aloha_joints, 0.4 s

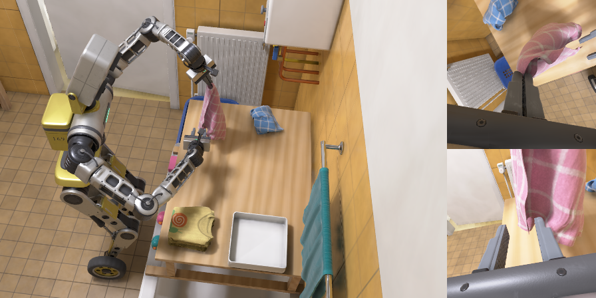R joints 66 29 -77 91 -57 33 -59, 472 87 981, 5 95 -31, 100 -5 0, 36. L joints 129 26 -102 82 -81 102 0, 507 169 1202, 32 27 -91, -70 -58 -42, 2. Torso joints 402. Base. Camera 545 -1208 2484, 2 62 -78, 100 2 4
[2.255, 0.452, -1.784, 1.425, -1.417, 1.780, 0.002, 0.02, 1.143, 0.503, -1.341, 1.582, -0.995, 0.579, -1.023, 0.32, 0.402, 0.000, 0.000, 0.000]

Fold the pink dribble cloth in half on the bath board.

[2.255, 0.452, -1.784, 1.425, -1.417, 1.780, 0.003, 0.01, 1.145, 0.435, -1.365, 1.534, -1.020, 0.549, -1.008, 0.32, 0.402, 0.000, 0.000, 0.000]
